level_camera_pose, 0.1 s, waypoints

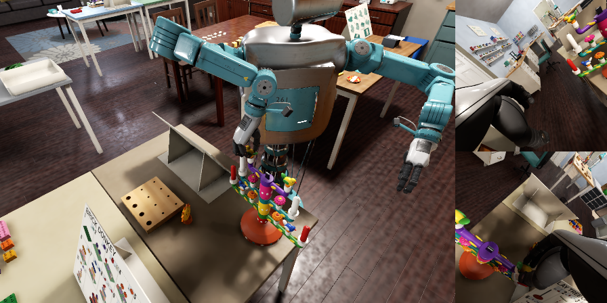R 56 537 594, 22 96 20, -80 29 -53, 19, tips 15 28 125, 21 61 127, 5 63 125. L 512 597 502, -14 96 -23, 49 27 83, 59, tips 15 -10 124, 22 -84 125, 4 -84 125. Base. Camera 1628, -2 67 74, 100 3 0
R514634398522596520420529447019t500500500i500500500m500500500 L628649376486596477549527583059t500500500i500500500m500500500 B500500500

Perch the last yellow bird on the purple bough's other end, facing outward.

R514633398522596520420529447032t500493499i500510499m500509500 Lt500499500i500501500
